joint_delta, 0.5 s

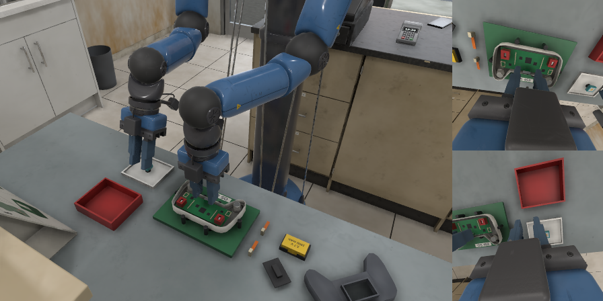R joints -18 7 95 -6 -83 17, 536 -91 962, 34 1 -94, 1 -100 0, 25. L joints -16 18 78 0 -96 16, 530 85 938, 0 0 -100, 0 -100 0, 30. Torso joints 831. Base. Camera 934 371 1472, -67 -38 -64, -50 87 0

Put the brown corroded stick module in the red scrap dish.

R500500499500502499500 L500501470500529500500 B500500500
